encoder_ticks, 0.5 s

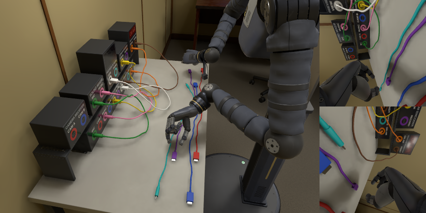R joints 14 55 -79 119 -29 -104 59, 320 -366 63, 3 -81 -59, 100 0 4, 17, tips 15 24 124, 15 69 125, 7 44 74, -10 41 65, -21 39 60. L joints -12 23 -48 114 -57 -96 31, 321 246 61, 3 80 -59, -100 1 -3, 15, tips 15 -26 124, 15 -67 125, 6 -44 74, -10 -40 66, -21 -39 60. Torso joints 799. Base. Camera 266 829 673, 15 -78 -61, -98 -18 0
2202,2674,1152,3399,1721,870,2721,17,15,24,124,15,69,125,7,44,74,-10,41,65,-21,39,60,1912,2314,1497,3342,1402,954,2397,15,15,-26,124,15,-67,125,6,-44,74,-10,-40,66,-21,-39,60,799,0,0,2048

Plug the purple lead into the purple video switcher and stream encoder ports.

2196,2675,1153,3386,1721,878,2733,14,15,27,124,15,67,125,7,44,74,-10,41,65,-21,39,60,1908,2315,1498,3336,1401,955,2406,10,16,-30,124,16,-63,125,6,-44,74,-11,-40,66,-21,-39,60,799,0,0,2048
